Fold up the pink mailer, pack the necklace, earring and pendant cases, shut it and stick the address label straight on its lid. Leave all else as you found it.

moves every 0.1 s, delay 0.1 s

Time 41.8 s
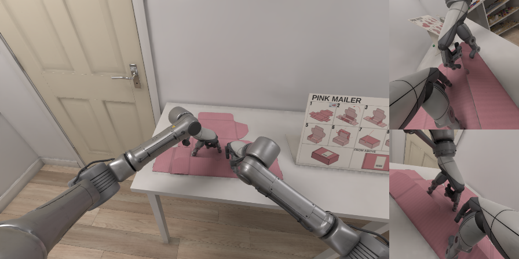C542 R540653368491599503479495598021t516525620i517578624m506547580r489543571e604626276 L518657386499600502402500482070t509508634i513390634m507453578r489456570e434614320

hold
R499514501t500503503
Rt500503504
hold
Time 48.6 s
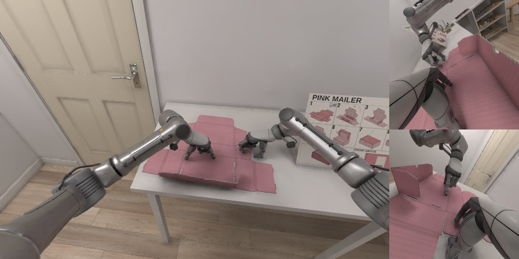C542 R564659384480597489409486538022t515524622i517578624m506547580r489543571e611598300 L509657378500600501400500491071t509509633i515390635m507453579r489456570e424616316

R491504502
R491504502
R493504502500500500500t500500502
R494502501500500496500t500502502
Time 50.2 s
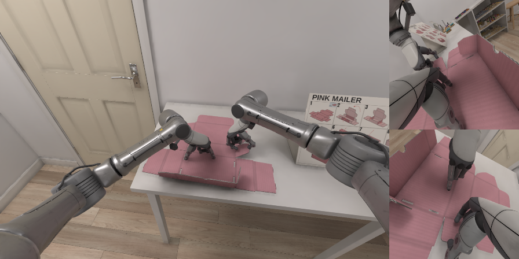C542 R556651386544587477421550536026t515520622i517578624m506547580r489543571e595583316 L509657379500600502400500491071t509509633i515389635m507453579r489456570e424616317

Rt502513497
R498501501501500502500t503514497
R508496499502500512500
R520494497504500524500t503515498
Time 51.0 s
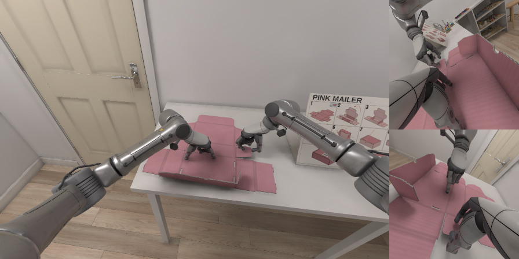C542 R564654384498599486408504538012t517534620i517578624m506547580r489543571e612592302 L509657379500600502400500491071t509508633i515389634m507453579r489456570e424616316

R494508506517506516500e506526474
R489503504t499497501e498508494
R485502504500500502500e493501505
R485500504497499501500e490498510
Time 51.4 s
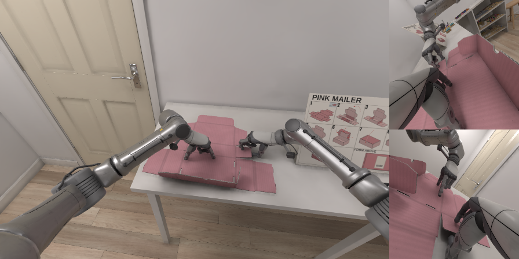C542 R562658387472595511414470542021t516525622i517578624m506547580r489543571e616604291 L509657379500600501400500492071t509509633i515389635m507453579r489456570e424616317

R486494505494496497500t500499500
R484486506493494493500t500499500
R481480506493496490500
R478480506494498488500
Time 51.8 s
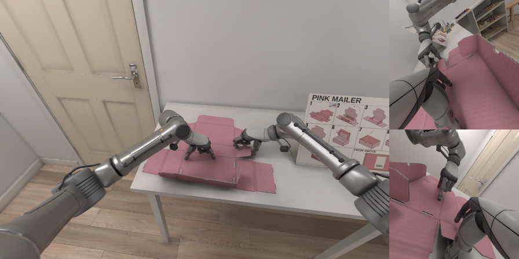C542 R556656389475597502411476539023t515524622i517578624m506547580r489543571e612600297 L509657379500600501400500491072t509509633i515390635m507453579r489456570e424616316

R472484506494499488500
R468490507495500488500
R467498507497500491500
R468505506t500502500
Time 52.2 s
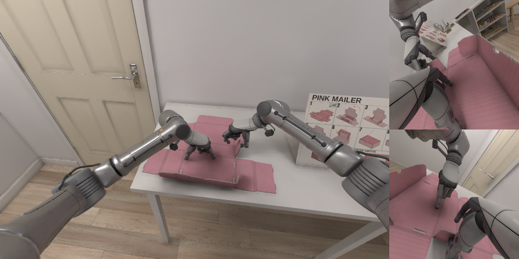C542 R546649391493600493408496539024t515523622i517578624m506547580r489543571e605592307 L509657379500600501400500491072t509509633i515390635m507453579r489456570e424616316

R472512505500500499500
R477517505
R483518504
R489516502
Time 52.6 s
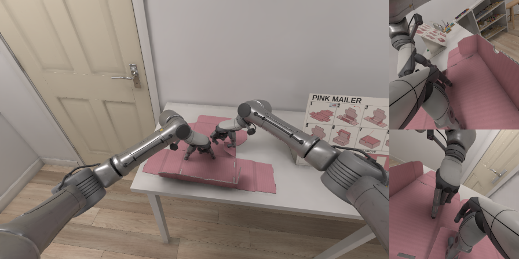C542 R534653393497600492408500539023t515523622i517578624m506547580r489543571e595593311 L509657379500600501400500491071t509509633i515389635m507453579r489456570e424616316

R495510501
R500502501
R505488500
R511475499
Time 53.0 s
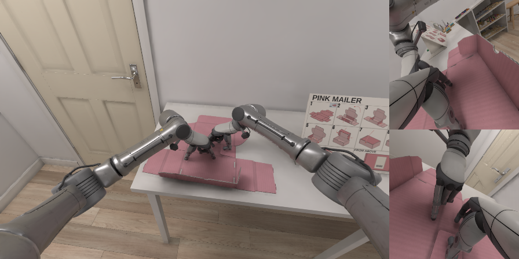C542 R531657393497600492408500539022t515524622i517578624m506547580r489543571e591595312 L509657378500600501400500491071t509509633i515389634m507453579r489456570e424616316

R518464497e524483499
R523460493499500501500e530481496
R530470480498499504500
R535484466498498508500t500499500
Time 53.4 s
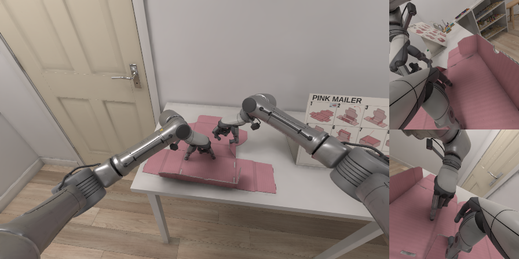C542 R538643391496600493408500539022t515524622i517578624m506547580r489543571e602589310 L509657378500600501400500491071t509509633i515389634m507453579r489456570e424616316

R538491459498497510500
R538494458497497510500
R539505464497498507500
R540518471498498504500
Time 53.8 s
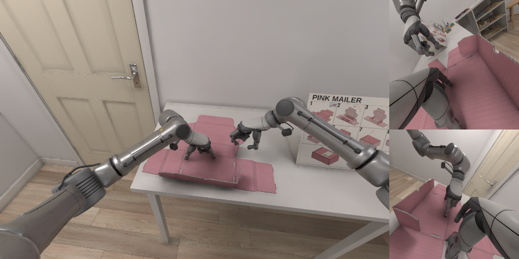C542 R553637375484598491407489536022t515524622i517578624m506547580r489543571e622591295 L509657379500600502400500491071t509509633i515389635m507453579r489456570e424616316

R541526474498498502500
R541529475498498500500
R541529476499498500500e516503475
R538527478
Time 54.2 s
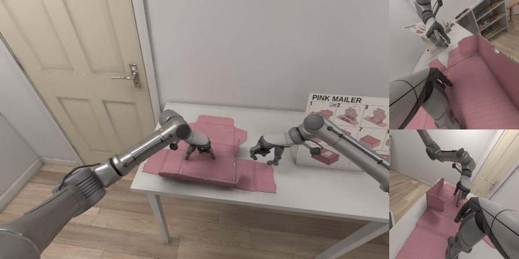C542 R574648361481598489407486533023t515524622i517578624m506547580r489543571e634595278 L509657379500600501400500491072t509509633i515389635m507453579r489456570e424616316

R523516487
R507506497499499499500
hold
hold
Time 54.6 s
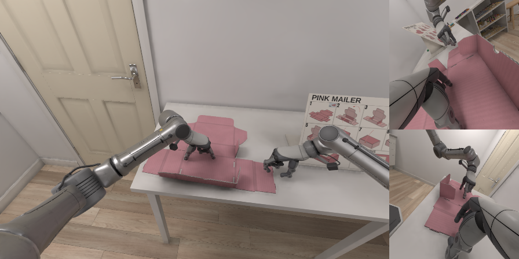C542 R582654356481597488406486532023t515524622i517578624m506547580r489543571e636596274 L509657379500600501400500491072t509509633i515390635m507453579r489456570e424616317

hold
R499500500
R497505501
R492515501
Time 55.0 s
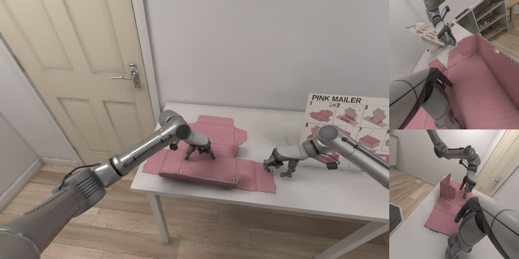C542 R582654356481598488406486532023t515524622i517578624m506547580r489543571e636596274 L509657379500600501400500491072t509509633i515389635m507453579r489456570e424616317

R490518502
R491513502
R492507502
R491505502
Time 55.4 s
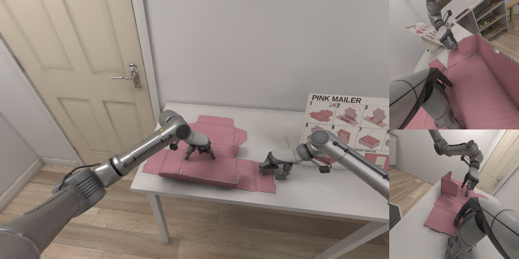C542 R579660356482598488406486532023t515523621i517578624m506547580r489543571e633599275 L509657379500600502400500491072t509509633i515389635m507453579r489456570e424616317

R491504502
R491504502
R493502501499500498500t500501502
R494499501499500494500t500503502
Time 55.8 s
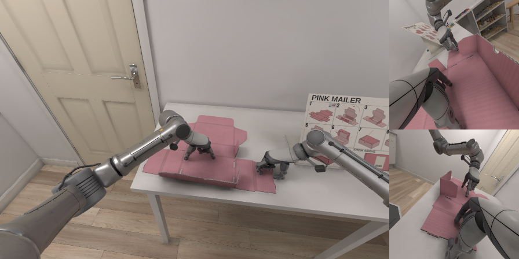C542 R576660357483598488406488532026t515520621i517578624m506547580r489543571e632599277 L509657379500600502400500492072t509509633i515389635m507453579r489456570e424616317

R494495501498500490500t501505501
R492490501497500485500t501507500
R491487502497500482500
R489487502497500481500t502509499
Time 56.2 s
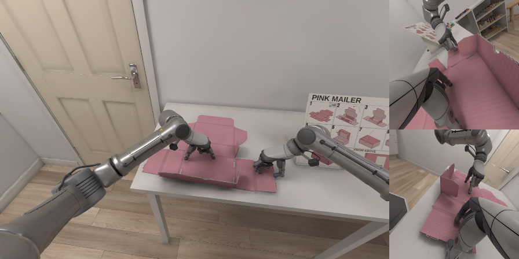C542 R575657357501599484405506532027t514519624i517578624m506547580r489543571e632595280 L509657379500600501400500491072t509509633i515390635m507453579r489456570e424616316

R487488503496500481500t502510498
R484489503496500481500t502511498
R483490503497500481500t502512497
R482492503497500481500t503513497
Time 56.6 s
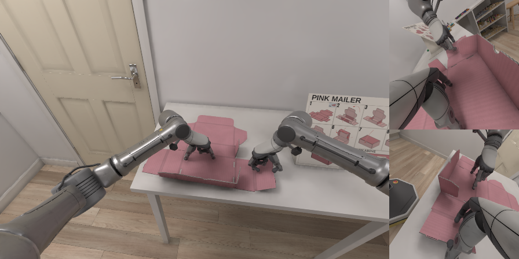C542 R572651358532592478413538531028t514518624i517578624m506547580r489543571e626588292 L509657379500600501400500491072t509509633i515390635m507453579r489456570e424616316

R481494504496500481500t503514496
R480496504496500481500t503515496
R483498503497499485500t503517496
R490501502499499493500t503517496
